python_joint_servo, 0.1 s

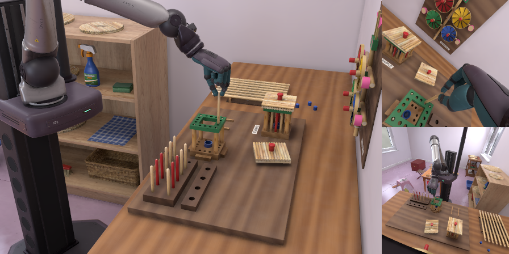R joints 12 29 51 97 -52 28 39, 558 272 234, 8 4 -100, 88 46 9, 0, tips 15 37 124, 16 56 126, 6 45 65, -10 42 58, -22 41 52. Torso joints 671. Base. Camera 1224 -633 684, -58 68 -45, 76 65 0
arm.servo_j([0.204, 0.503, 0.896, 1.694, -0.904, 0.489, 0.676])
arm.gripper.move(0.000)
arm.move_thumb(0.015, 0.037, 0.124)
arm.move_index(0.016, 0.056, 0.126)
arm.move_middle(0.006, 0.045, 0.065)
arm.move_ring(-0.010, 0.042, 0.058)
arm.move_little(-0.022, 0.041, 0.052)
torso.move(0.671)
base.move(0.000, 0.000, 0.000)

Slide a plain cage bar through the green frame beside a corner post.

arm.servo_j([0.192, 0.505, 0.876, 1.704, -0.922, 0.470, 0.697])
arm.gripper.move(0.001)
arm.move_thumb(0.015, 0.045, 0.122)
arm.move_index(0.017, 0.049, 0.123)
arm.move_ring(-0.011, 0.042, 0.058)
arm.move_little(-0.021, 0.041, 0.053)
